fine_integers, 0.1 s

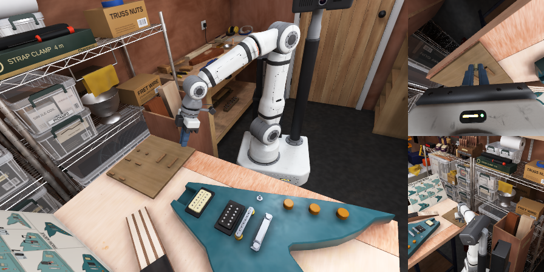R 331 -291 56, 25 -28 -93, 74 67 0, 11. Base. Camera 877 42 561, -72 -32 -61, -31 94 -13
33079,-29148,5589,11221,25424,-2272,1053,0,0,0

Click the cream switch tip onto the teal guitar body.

36101,-24143,6854,9198,26077,-1785,41,-3,0,0
